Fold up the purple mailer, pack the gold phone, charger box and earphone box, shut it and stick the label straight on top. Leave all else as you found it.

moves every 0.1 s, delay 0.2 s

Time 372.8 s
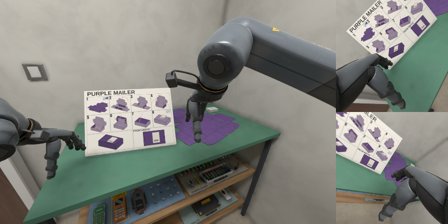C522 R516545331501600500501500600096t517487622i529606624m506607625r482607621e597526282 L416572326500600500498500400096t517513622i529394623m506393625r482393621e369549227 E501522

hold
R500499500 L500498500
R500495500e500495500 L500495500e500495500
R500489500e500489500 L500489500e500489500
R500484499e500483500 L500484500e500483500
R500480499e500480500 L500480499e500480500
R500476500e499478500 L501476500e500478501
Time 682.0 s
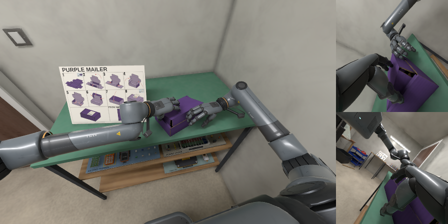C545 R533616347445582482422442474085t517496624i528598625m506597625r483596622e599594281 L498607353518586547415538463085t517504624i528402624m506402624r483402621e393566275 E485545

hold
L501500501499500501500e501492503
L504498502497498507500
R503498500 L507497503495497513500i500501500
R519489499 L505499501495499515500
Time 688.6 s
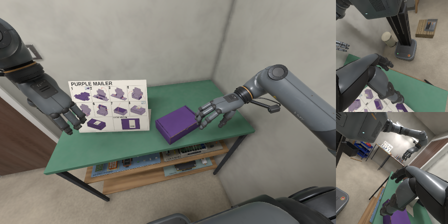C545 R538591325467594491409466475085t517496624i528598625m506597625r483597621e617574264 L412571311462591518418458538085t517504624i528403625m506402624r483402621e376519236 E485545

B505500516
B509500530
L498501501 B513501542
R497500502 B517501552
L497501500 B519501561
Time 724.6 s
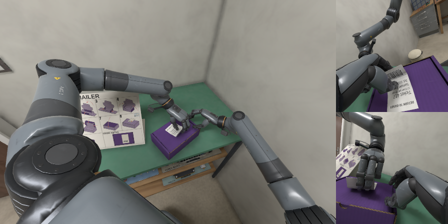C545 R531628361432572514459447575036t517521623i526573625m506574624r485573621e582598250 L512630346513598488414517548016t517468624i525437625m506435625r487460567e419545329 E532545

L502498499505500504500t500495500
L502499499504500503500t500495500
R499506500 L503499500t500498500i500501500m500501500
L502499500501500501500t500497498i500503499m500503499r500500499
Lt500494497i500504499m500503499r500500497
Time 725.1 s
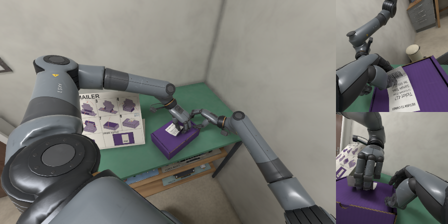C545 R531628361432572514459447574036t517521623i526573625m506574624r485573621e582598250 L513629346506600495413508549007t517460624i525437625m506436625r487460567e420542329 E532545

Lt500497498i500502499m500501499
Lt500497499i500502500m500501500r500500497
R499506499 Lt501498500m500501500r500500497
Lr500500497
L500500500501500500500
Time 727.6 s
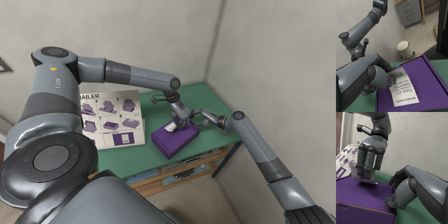C545 R531628361432572514459447574036t517520623i526573625m506574624r485573621e582598250 L509622348491600502419492558000t517456622i524443624m506441623r487458557e422537330 E532545

Lt500498499
hold
hold
L501504501497499500500
L501508501494498498500
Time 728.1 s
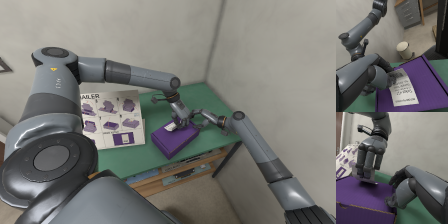C545 R531628361432572514459447574036t517521624i526573625m506574624r485573621e582598250 L509622348491600501419492559000t517456622i524443623m506441623r487458557e422538330 E532545

L500510501492498495500
L500510501490499493500
L500510501489500491500
L500509501489500491500
L500509500490500491500
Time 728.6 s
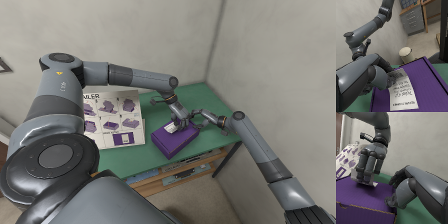C545 R531628361432572514459447574036t517521624i526573625m506574624r485573621e583598250 L509626347499599488418506557000t517456622i524443623m506441623r487458557e423541331 E532545

L500508501490500491500
L500507501490500492500
L500506501492500493500
L500504501495500496500
Rt497490500
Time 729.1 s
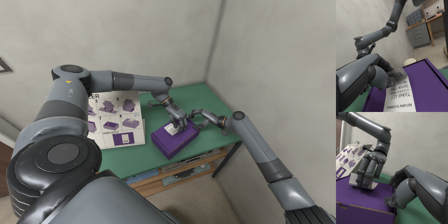C545 R531628361432572514459447574036t517521624i526573625m506574624r485573621e583598250 L510630347514594470421529554000t517456622i524443623m506441623r487458557e424550332 E532545

hold
L500501501500500500500
hold
hold
L500500501500498500500
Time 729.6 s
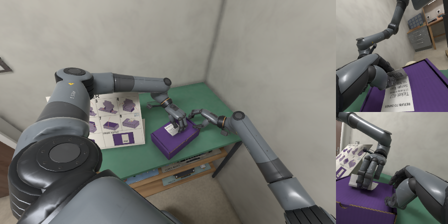C545 R531628361432572514459447574036t517521623i526573625m506574624r485573621e582598250 L510631347517593467422533553000t517456622i524443623m506441623r487458557e425552332 E532545

L501501502500496500500
Rt497490501 L501501502500496500500
hold
Lt501497500i500503499m500501500r500499499
Lt501496499m500502500
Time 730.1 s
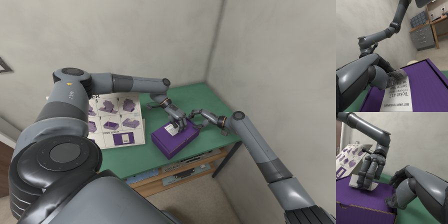C545 R531628361432572514459447574036t516521623i526573625m506574624r485573621e583598250 L510631347518593468419533549000t517456622i524443623m506441623r487458557e424552331 E532545

hold
L501502501i500504499m500502499
L501505501
Rt498490501 L501507501t500498499i500503499
L501508502t500497499i500504498
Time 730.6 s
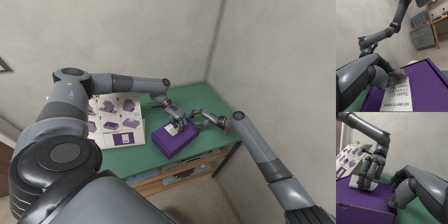C545 R531628361432572514459447574036t516521623i526573625m506574624r485573621e583598250 L510631347518593468419533549000t517455622i524443624m506443623r486457556e424552331 E532545

L500508502i500505498
L500506503
Li499507498
L501506502m500502500
Lt499500500
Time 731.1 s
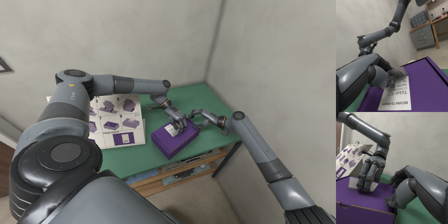C545 R531628361432572514459447574036t516521624i526573625m506574624r485573621e583598251 L510633348519593468419533549000t518453621i525442624m506442623r486457556e425554332 E532545

R499507500t499489500 L500506502
hold
hold
Rt499489501 Li500506498m500501499
L502505501i500502499m500501500
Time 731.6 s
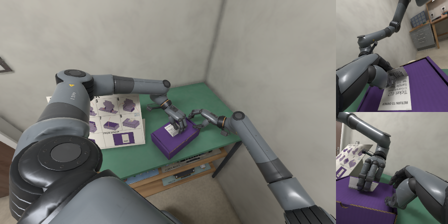C545 R531628361432572514459447574035t516521623i526573625m506574624r485573621e582598251 L510633348519593468419533549000t518453621i525442624m506443623r486457556e424554332 E532545

L505504499t500501500i500499500m500499500
Rt500489501 L507503498m500499500
L508503497t500502500i500498500m500498500
L509502497t500503500i500497500m500497500
R499506500 L508501497t500506500i501493500m500495500
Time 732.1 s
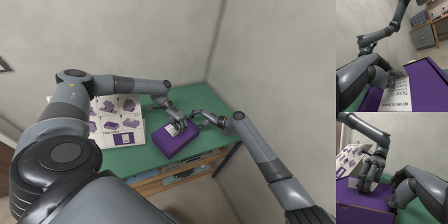C545 R532628361432572514459447574036t517521623i526573625m506574624r485573621e583598250 L511633347518593468419532549000t518454621i525442624m506442623r486457556e425554332 E532545

Rt499490501 L507501498t499520502i501486501m500489501r500502504
L506500499t498531502i502477500m500484501r500501505
L505499499t498542502i503471500m500481501r500501505
Rt498491501 L505499499t498547502i503470498m500488500r500501506
L506500499t497551503i502476499m500495500
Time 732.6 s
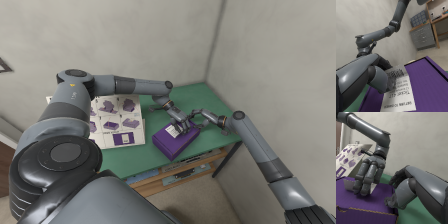C545 R532628361432572514459447574037t517520623i526573625m506574624r485573621e583598250 L513633345518593469419533550011t519458617i525433624m506428624r487458560e425554332 E532545

L502505500t497528501i500500501r500501504
L499507501t497512502m500501500
R498507501 L497508502t498497502i499513501m500505499r500500499
L498507501t499487500i499513500m500509498r500500497
Rt498490500 L501506500t499482498i499514499m500512497
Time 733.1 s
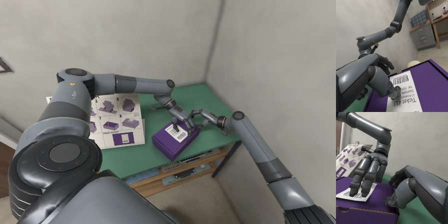C545 R531628361432572514459447574036t517521624i526573625m506574624r485573621e582598251 L515631345518593469419532549050t519483622i527414625m506420624r487459566e425553333 E532545

L503505498t498507501i500500501m500496501r500500502
R498507500 L504502498t498516502i500496500
R498506500
Lt498519502i500498500r500500501
Rt497490501 Lt498518501
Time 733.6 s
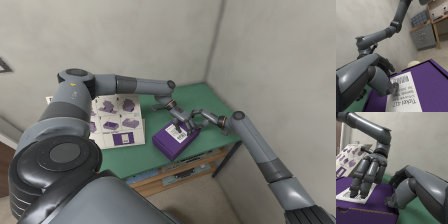C545 R531628361432572514459447574036t518521623i526573625m506574624r485573621e582598250 L517631344518593468419533549037t518476622i526421625m506422624r487459566e426553332 E532545

Lt498519500
R499505500t497491501 Lt498518500i500501500m500501500
R501491501 L497498503t498525499i500495500m500495500
R505474502 L497489503t498529498i501492500m500492500e493498497
R513462505t499498500 L495488502503500502500t498525497i501493500e489497495
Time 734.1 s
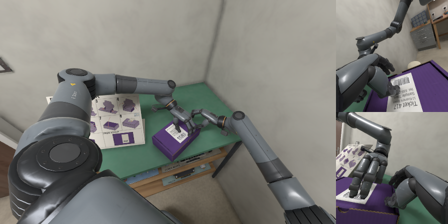C545 R531628361432572514459447574037t517519624i526573625m506574624r485573621e582598251 L517630344518593468419533549045t518482623i527421625m506421624r487459567e426553333 E532545

R521461505t501506499 L492493501507501503500t500504500e489492496
R529465506t502508499 L489497501510501504500t501490502e491486496
R533470508 L489499502511501505500t501486502e492485496
R532474508 L490501503511501506500t501489501e493487496
R528478507 L489504503510502506500e494491496
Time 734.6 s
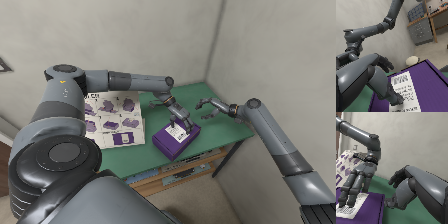C545 R542609363432572514459447574039t516518623i526573625m506574624r485573621e589592251 L513626345514597479418523553072t516502623i527413625m506413624r487459567e421549330 E532545

R521482506 L490507502510502505500
R515487504 L493511501510501505500
R508493502 L495509501507501504500
R503498500 L498504500
L500501500501500500500
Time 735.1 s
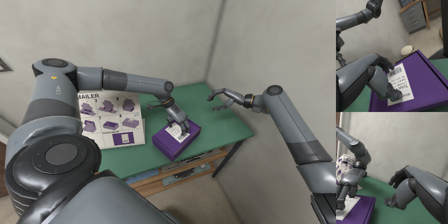C545 R554599366432572514459447574037t517520623i526573625m506574624r485573621e592584255 L508629346503600497418505558065t517494623i527413625m506413624r487459567e418544328 E532545

hold
R500500500
R500500500
hold
hold
L501499500
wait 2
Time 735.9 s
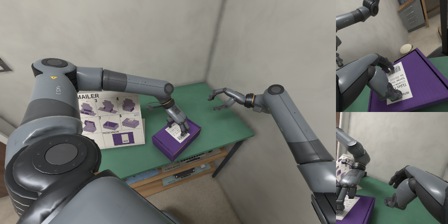C545 R554599366432572514459447574037t517520623i526573625m506574624r485573621e592584255 L507630346503600498419503558065t517494623i527413625m506413624r487459567e418544328 E532545

L500500499
hold
L500501500
L500504500
L500506500
L499507500
L499508500
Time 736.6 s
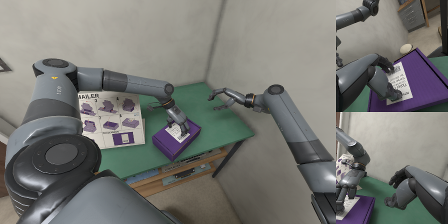C545 R554599366432572514459447574037t517520623i526573625m506574624r485573621e592584255 L508631346503600498419503558065t517494623i527413625m506413624r487459567e418544328 E532545

L499509500
L499508500500500501500
L499508500501500502500t499498500
L499507500502500504500
L499507500503500505500t499498501
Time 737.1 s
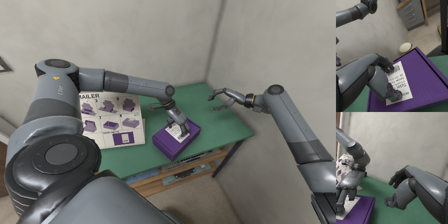C545 R554599366432572514459447574037t517520623i526573625m506574624r485573621e592584256 L508632347501600500418500558065t517495623i527413625m506413624r487459567e419545329 E532545

L499507500503500505500
L499508500t501500500
hold
Lm500500501
Lt500501500
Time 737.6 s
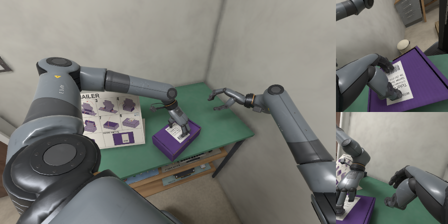C545 R554599366432572514459447574037t517520623i526573625m506574624r485573621e592584256 L508631347495600504419494558063t517493624i527413624m506413624r487459567e420544330 E532545

hold
hold
L498508502
L497508505
L497508509501500502500i500499500
L497508514500500501500m500500502
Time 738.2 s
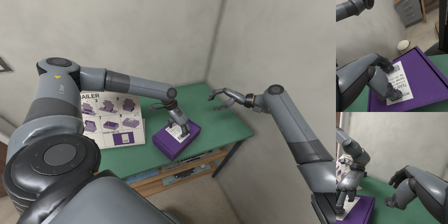C545 R554599366432572514459447574037t517520623i526573625m506574624r485573621e592584256 L508632347496600504419495558064t517494624i527413625m506413624r487459567e420544330 E532545

L497508517499500499500
L497508517498499498500i500501501
L496508514497499497500i500501500
L497508510497500496500m500503501
L497509506497500496500t495504500m500502500
